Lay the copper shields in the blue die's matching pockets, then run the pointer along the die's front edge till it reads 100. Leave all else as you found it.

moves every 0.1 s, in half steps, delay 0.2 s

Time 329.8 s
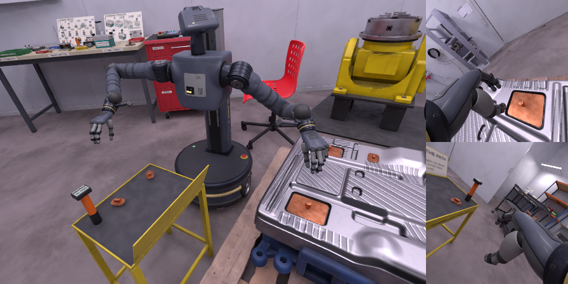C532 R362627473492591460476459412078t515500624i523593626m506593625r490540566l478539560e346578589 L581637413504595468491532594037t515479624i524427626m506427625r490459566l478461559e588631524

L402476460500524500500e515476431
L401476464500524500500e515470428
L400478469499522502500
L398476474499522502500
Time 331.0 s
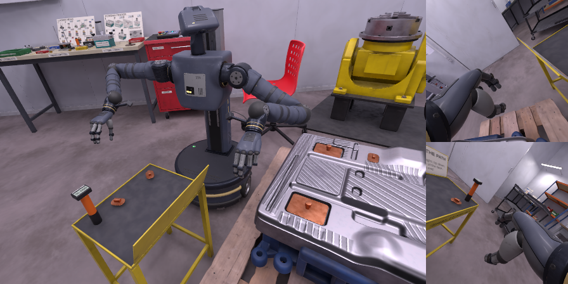C532 R362627473492591460476459412078t515500624i523593626m506593625r490540566l478539560e346578589 L511621397487595472540531586037t515479624i524427626m506427625r490459566l478461559e586614472

L396480526500522500500
L396486533500522500500
L399494539502522501500
L401502543503520500500
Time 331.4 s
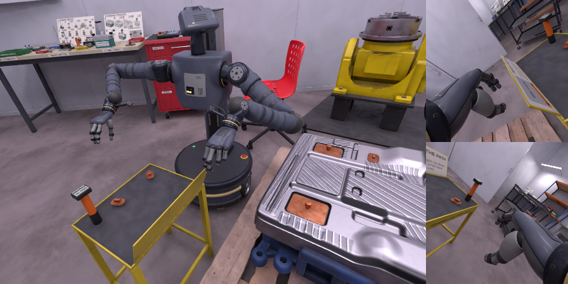C532 R362627473492591460476459412078t515500624i523593626m506593625r490540566l478539560e346578589 L490617401484595474553530579037t515479624i524427626m506427625r490459566l478461559e575617462

L403512547503520500500
L405518551503520500500
L408520553502520497500
L410524554504520495500
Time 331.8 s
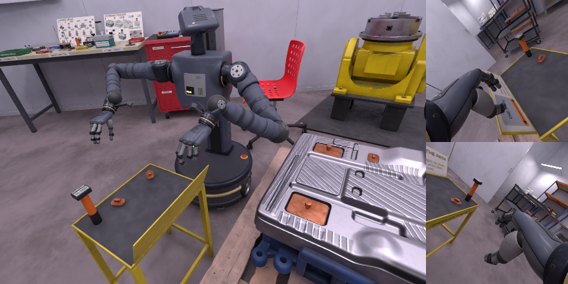C532 R362627473492591460476459412078t515500624i523593626m506593625r490540566l478539560e346578589 L465618411480596480566528569037t515479624i524427626m506427625r490459566l478461559e554623453

L411526553505520496500
L411528553504520495500
L413532554504520495500
L414536555505520494500
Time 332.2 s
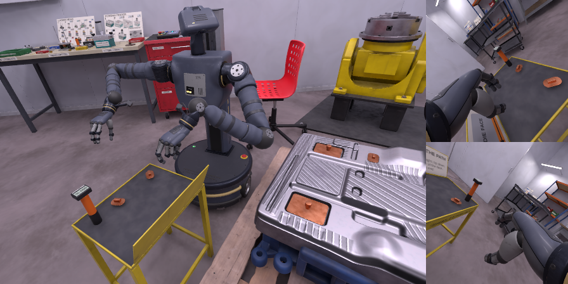C532 R362627473492591460476459412078t515500624i523593626m506593625r490540566l478539560e346578589 L447623422481597485576524561037t515479624i524427626m506427625r490459566l478461559e542626451

L417538552506520492500
L423540547505516494500
L435540541504514495500
L454540530502512494500
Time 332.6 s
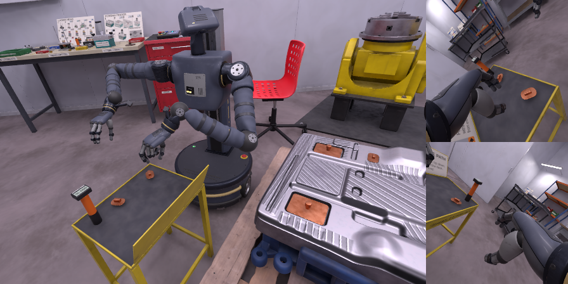C532 R362627473492591460476459412078t515500624i523593626m506593625r490540566l478539560e346578589 L428630434485598491586518549037t515479624i524427626m506427625r490459566l478461559e525628451

L470540520502508494500
L485534509
L496526502
L501514498
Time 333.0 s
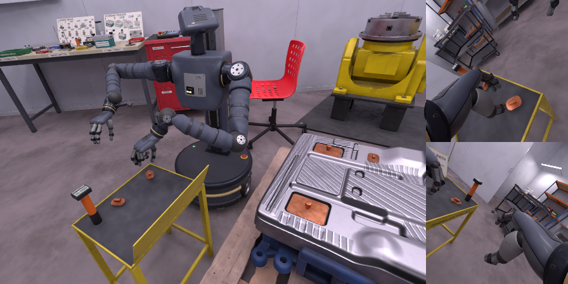C532 R362627473492591460476459412078t515500624i523593626m506593625r490540566l478539560e346578589 L417640441489599495590512541037t515479624i524427626m506427625r490459566l478461559e516630454

hold
L500500500
hold
L502502501500502500500t500496500i500505500m500504500
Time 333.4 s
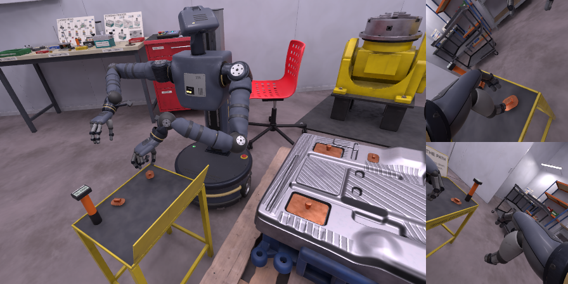C532 R362627473492591460476459412078t515500624i523593626m506593625r490540566l478539560e346578589 L416643441489599495590512541037t515479624i524427626m506427625r490459566l478461559e517631455

L502516501t500495500i500506500m500505500
L500532500t500495500i500506500
L501540498t500495500i500506500m500505500
L500540500t500496500i500506500m500505500
L500530500t500496500i500506500m500505500
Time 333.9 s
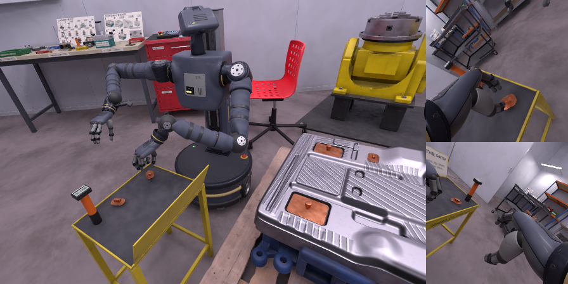C532 R362627473492591460476459412078t515500624i523593626m506593625r490540566l478539560e346578589 L416647441489599495591512540028t515475624i524433626m506431625r490459566l479461559e518633456

L500520500t500496500i500506500m500505500
L502510501t500496500i500506500m500505500
Lt500496500i500506500m500505500
Lt500495500i500507500m500505500
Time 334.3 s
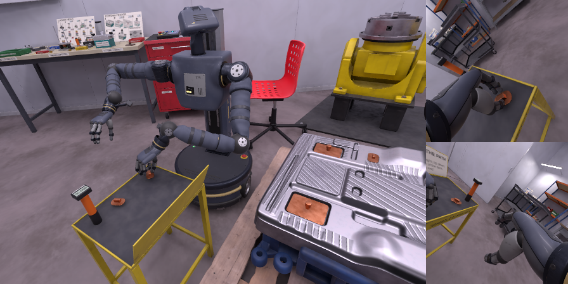C532 R362627473492591460476459412078t515500624i523593626m506593625r490540566l478539560e346578589 L416654441489599495591512540016t515470624i524441626m506438625r490459566l478461559e520635458

Lt500499500m500505500
Li499502499m500505500
Lm500505500
Lt500493498i499506498m500501499
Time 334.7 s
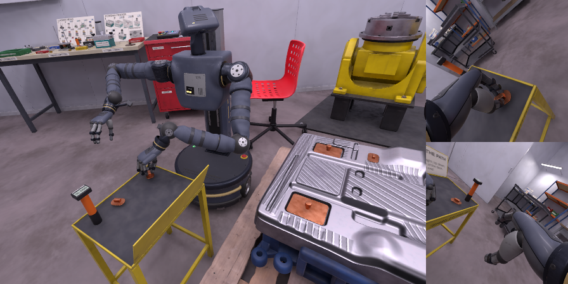C532 R362627473492591460476459412078t515500624i523593626m506593625r490540566l478539560e346578589 L417654441489599495591512541009t515468625i525444627m506443625r490459566l478461559e520635458

Lt501488497i499508498m500502498r500500498l500500498
Lt501484496i498510498m499504497r500500497l501500497
Lt501485496i498509497
L500498500t501486496r500500497l501499497
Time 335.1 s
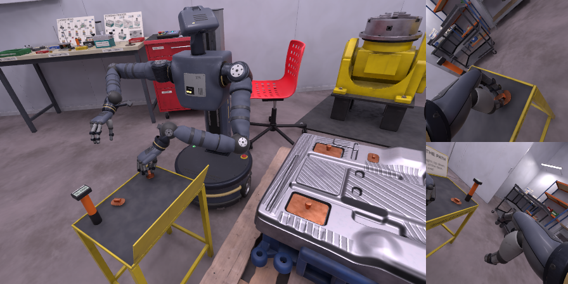C532 R362627473492591460476459412078t515500624i523593626m506593625r490540566l478539560e346578589 L417654442489599495591512540008t515468625i525446626m507444626r490459566l478461559e520635458

L501486498m500505497r500500497
L502468497t503486496i498507497l500500498
L514450488499496504500i499504498r500500497l500500498
L532438479497490508500
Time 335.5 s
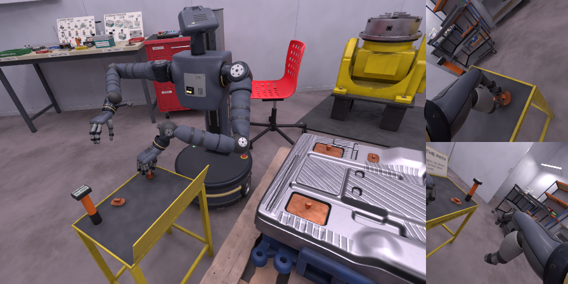C532 R362627473492591460476459412078t515500624i523593626m506593625r490540566l478539560e346578589 L417653441489599495591512541007t513468625i524449626m506444625r490459562l479460555e520635458

L551432466495484509500
L567432456495480509500t505485496r500499497l500499498
L574438451494480508500
L575442449494478508500
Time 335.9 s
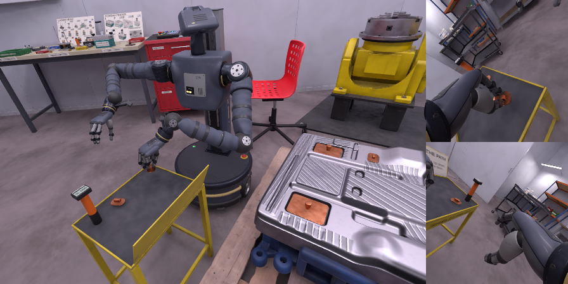C532 R362627473492591460476459412078t515500624i523593626m506593625r490540566l478539560e346578589 L425638435484598491586518548007t513469625i524449626m507444625r490460559l479460553e527632454

L579446447495478506500
L582450447496478505500t506484496r499499499l500499499
L582454447496476505500
L582456447495476504500
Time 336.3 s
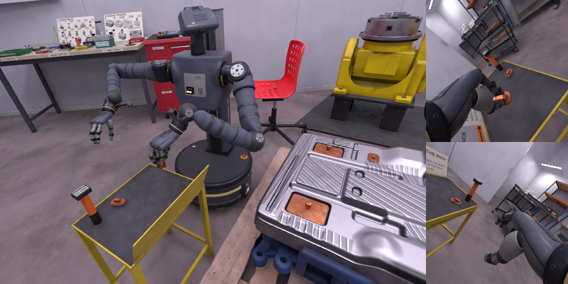C532 R362627473492591460476459412078t515500624i523593626m506593625r490540566l478539560e346578589 L443626424480597484575525561007t513469625i524449626m507444625r491459557l478459552e540628452

L583458445495476504500
L586462445498476503500e560472501
L589470447496476502500
L592476450496476502500
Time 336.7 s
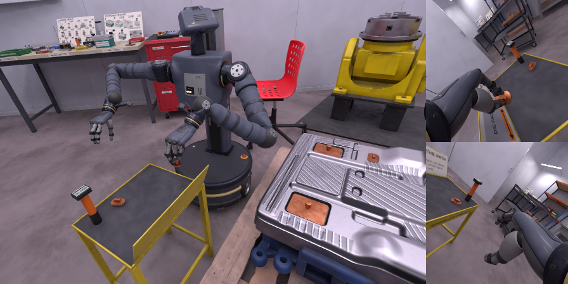C532 R362627473492591460476459412078t515500624i523593626m506593625r490540566l478539560e346578589 L461616411480595477562530573007t513469625i524449626m507444625r490458556l478458551e552623452

L595488455497476500500t507484495r500499500
L599500457500476500500
L599508463500476500500
L600514469498476499500
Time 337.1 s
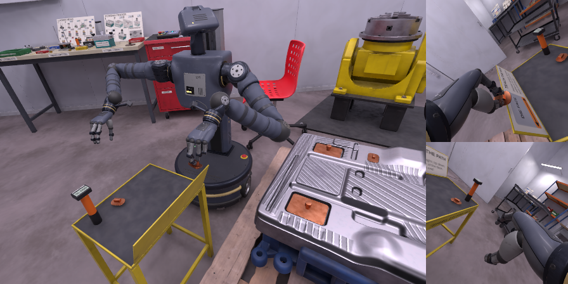C532 R362627473492591460476459412078t515500624i523593626m506593625r490540566l478539560e346578589 L479612402483595472549532581007t514469625i524449626m507444625r490458556l478458551e563620455

L602520476498476499500
L604524480500476500500
L604524487500476500500
L603526491498476499500
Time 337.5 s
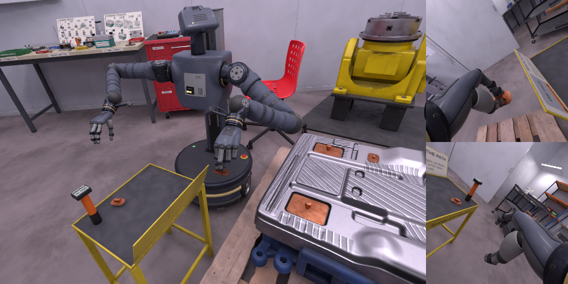C532 R362627473492591460476459412078t515500624i523593626m506593625r490540566l478539560e346578589 L505616394489595469531532589007t515469625i525448626m506445625r490457556l478458551e582615468

L604526497498476499500
L604526502501474498500
L602526508501474498500
L603528514500474500500
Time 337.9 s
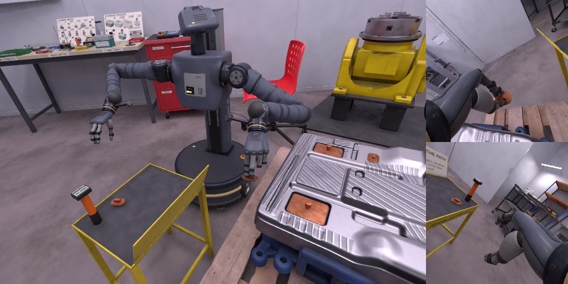C532 R362627473492591460476459412078t515500624i523593626m506593625r490540566l478539560e346578589 L529622392495594467514533593007t515469625i525448626m506445625r490457556l478458551e593612482

L604528520501474498500
L602526526501474498500
L601526530501474498500
L599526536501474498500
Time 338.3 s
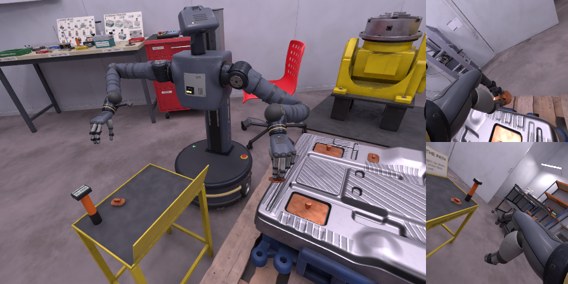C532 R362627473492591460476459412078t515500624i523593626m506593625r490540566l478539560e346578589 L552628396501595467496533594007t515469625i525448626m506445625r490457556l478458551e594621498

L598526540503474500500
L597526542503474500500
L595524543503474500500
L595524543503476500500
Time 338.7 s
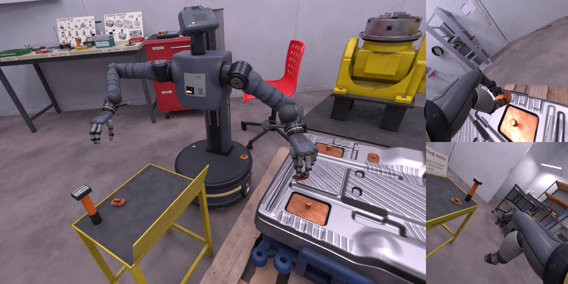C532 R362627473492591460476459412078t515500624i523593626m506593625r490540566l478539560e346578589 L572633403506595469480532593007t515469625i525448626m506445625r490457556l478458551e593626509

L594524545503476500500e491508551
L594524545503474500500e493506545
L594522545504474501500e491506538
L594522545504474501500e490504533
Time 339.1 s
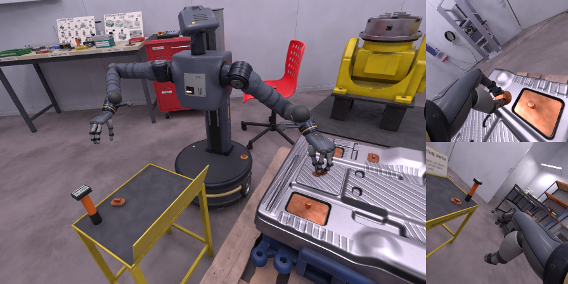C532 R362627473492591460476459412078t515500624i523593626m506593625r490540566l478539560e346578589 L596639414512595472460530587007t515469625i525448626m506445625r490457556l478458551e589630524

L594524545503474502500e494502528
L594524545505474504500
L594524545508474503500
L594526545508476503500
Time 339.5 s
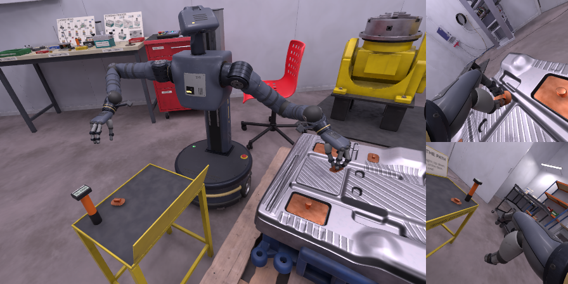C532 R362627473492591460476459412078t515500624i523593626m506593625r490540566l478539560e346578589 L614643423515596477445527579007t515469625i525448626m506445625r490457556l478458551e588630529

L593530544506476505500
L591534543507476508500
L582536538507478508500
L570538531506480505500
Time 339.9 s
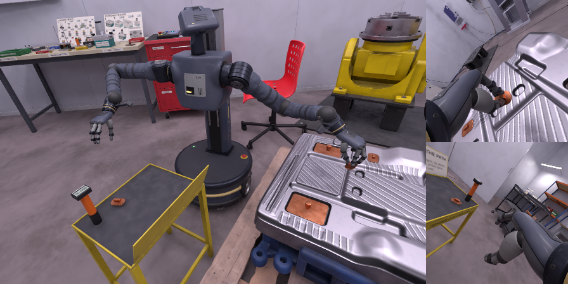C532 R362627473492591460476459412078t515500624i523593626m506593625r490540566l478539560e346578589 L636650433515598485430521569007t515469625i525448626m506445625r490457556l478458551e588630531

L550540524505486504500e506494492
L532540514505490504500t505483495m499503499
L515534507503494502500
L504524501
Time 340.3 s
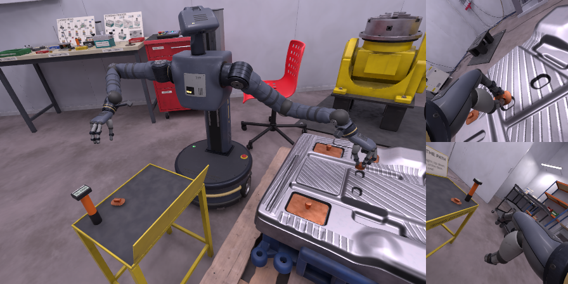C532 R362627473492591460476459412078t515500624i523593626m506593625r490540566l478539560e346578589 L652660441510599492420513558007t515469625i525448626m506445625r490457556l478458551e589629529

L499512502
hold
hold
L500500500
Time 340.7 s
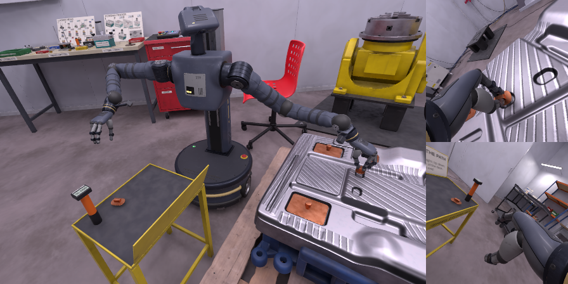C532 R362627473492591460476459412078t515500624i523593626m506593625r490540566l478539560e346578589 L653665442510599493418512557007t515469625i525448626m506444625r490457556l478458551e589630529

L500500500500498500500
L503504500499488502500
L503506500500480503500
L503510500502480504500
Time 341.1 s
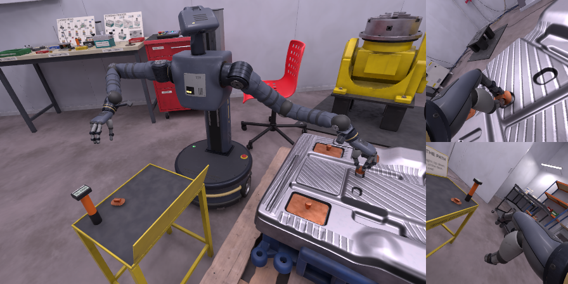C532 R362627473492591460476459412078t515500624i523593626m506593625r490540566l478539560e346578589 L653665442510599493416512553007t515469625i525448626m506444625r490457556l478458551e588630528

L503512500502486501500
L501512498500492500500
L500512500
L500510500
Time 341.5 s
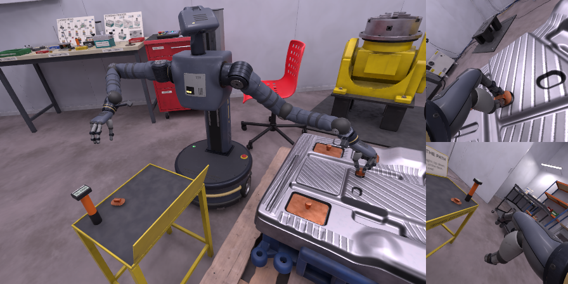C532 R362627473492591460476459412078t515500624i523593626m506593625r490540566l478539560e346578589 L654668442509599495411510544007t515469625i525448626m506444625r490457556l478458551e587632525

L500508500
hold
hold
Lt503488497i499502500m500503499
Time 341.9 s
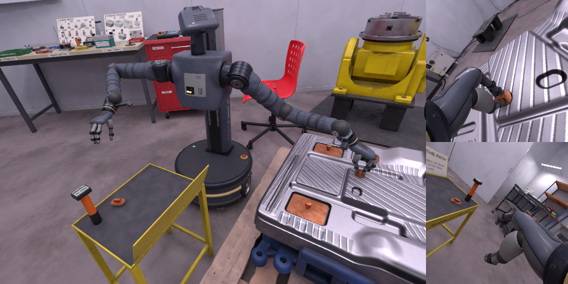C532 R362627473492591460476459412078t515500624i523593626m506593625r490540566l478539560e346578589 L654670442509599495411510543007t515468625i525448626m506444625r490457556l478458551e587633524

Lt501496499i499501500m500501500
L500500500t500501500i500499500m500499500
L500498500t500503500i500498500m500498500
L500496500t500504500i500497501m500497500
L500492500t501504500i500496501m500495500
L500480500t501509499i501480499m500488500r500501502l500502504
L497468498500502500500t500510499i500482498m500486500r500502506l500501503
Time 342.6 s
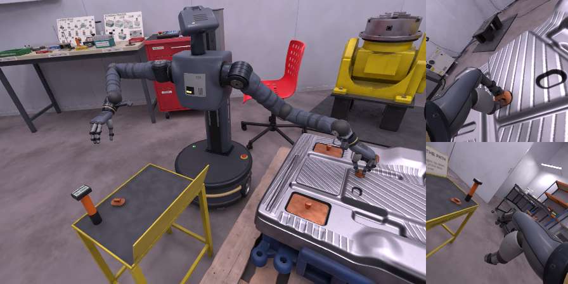C532 R362627473492591460476459412078t515500624i523593626m506593625r490540566l478539560e346578589 L654669442509599495410510543012t514471625i524447627m506442625r490457556l478458551e587633524

L482454491498504496500t500506500i499484499r500501504l501502506
L462446483496508492500t500502500i499493499r500501503l500500503
L440450473495512491500t500499500r500500502l500500503e497500513
L421456464495514491500l500500502
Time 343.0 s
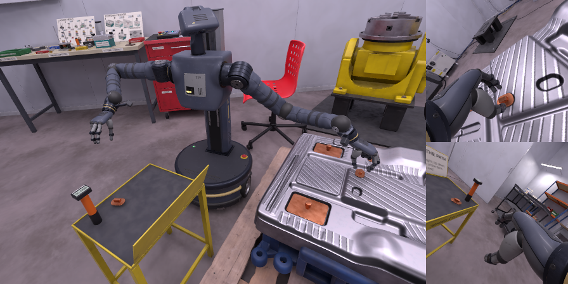C532 R362627473492591460476459412078t515500624i523593626m506593625r490540566l478539560e346578589 L652663441510599494411512545037t515481624i524429626m506428625r490459561l478460554e588632525

L411464459495516491500r500500502
L407470456495518491500r500500502
L406474455493518492500r500500502l501500501
L406478455495518494500r500500502e497506485
